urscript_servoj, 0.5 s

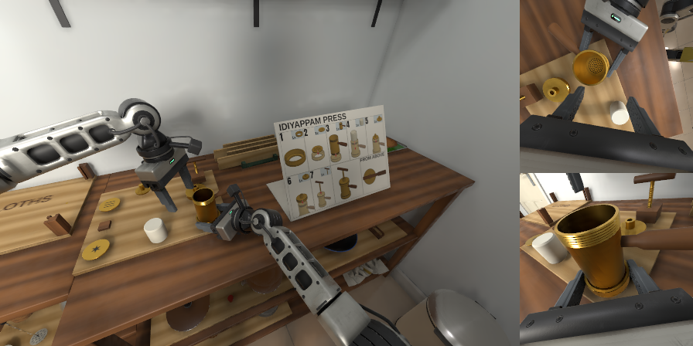R joints 28 -11 -40 68 -129 41 -46, 483 216 28, 31 86 -41, 94 -34 0, 69. L joints 76 58 -73 101 -91 91 -53, 451 262 138, 1 -13 -99, -100 9 -2, 73. Torso joints 395. Base. Camera 126 12 482, 79 11 -61, 14 -99 0
servoj([0.4912, -0.1931, -0.7046, 1.1880, -2.2433, 0.7152, -0.7981]) # right
rq_move(94) # right
servoj([1.3339, 1.0092, -1.2726, 1.7613, -1.5887, 1.5927, -0.9254]) # left
rq_move(87) # left
set_torso([0.395])
set_base([0.000, 0.000, 0.0000])

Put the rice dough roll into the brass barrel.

servoj([0.4917, -0.1931, -0.7052, 1.1904, -2.2488, 0.7182, -0.7927]) # right
rq_move(118) # right
servoj([1.2458, 1.2039, -1.2385, 1.9414, -1.6700, 1.4427, -0.1429]) # left
set_base([0.000, 0.000, 0.0002])
